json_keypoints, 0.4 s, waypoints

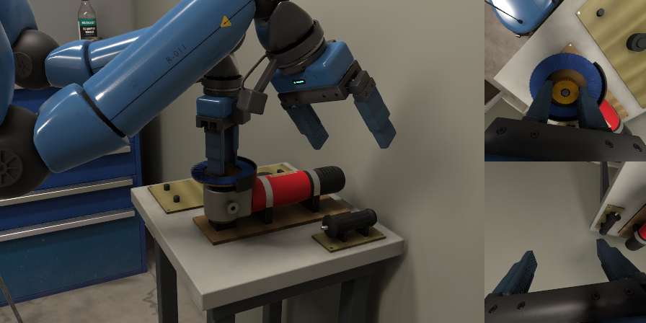R 553 -289 247, 57 -8 -82, -27 92 -28, 94. L 494 -26 125, 0 0 -100, 79 61 0, 39. Base. Camera 156 -781 449, 42 83 -36, 90 -44 2
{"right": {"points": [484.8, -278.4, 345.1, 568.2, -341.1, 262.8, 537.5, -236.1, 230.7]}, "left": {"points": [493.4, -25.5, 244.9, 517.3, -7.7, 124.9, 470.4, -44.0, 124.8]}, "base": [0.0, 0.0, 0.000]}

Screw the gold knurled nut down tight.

{"right": {"points": [484.4, -278.6, 344.9, 568.2, -340.9, 262.8, 536.7, -236.2, 230.4]}, "left": {"points": [493.8, -24.4, 245.0, 524.9, -3.9, 125.0, 463.4, -45.4, 124.9]}, "base": [0.1, 0.3, 0.000]}
